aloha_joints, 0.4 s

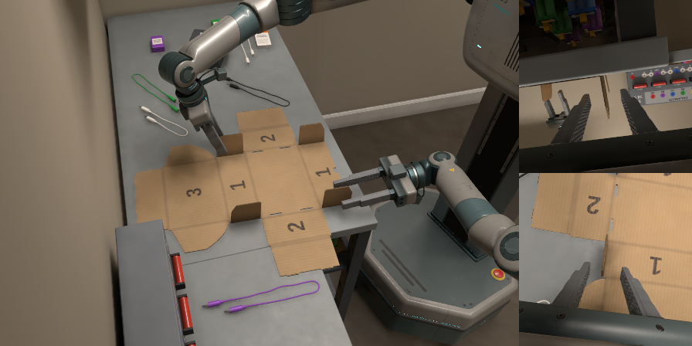R joints 79 26 -89 40 97 -96 32, 718 -325 61, -30 10 -95, 32 95 0, 56. L joints 53 21 -117 118 -42 -93 104, 531 -22 45, 94 -31 -15, 31 95 0, 55. Torso joints 727. Base. Camera 1104 540 983, -34 -58 -74, -86 50 1
[0.931, 0.360, -2.049, 2.067, -0.732, -1.618, 1.809, 0.43, 1.385, 0.460, -1.551, 0.702, 1.685, -1.673, 0.562, 0.43, 0.727, 0.000, 0.000, 0.000]

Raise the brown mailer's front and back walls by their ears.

[0.917, 0.360, -2.055, 2.039, -0.747, -1.605, 1.825, 0.43, 1.374, 0.452, -1.555, 0.691, 1.673, -1.656, 0.558, 0.43, 0.727, 0.000, 0.000, 0.000]
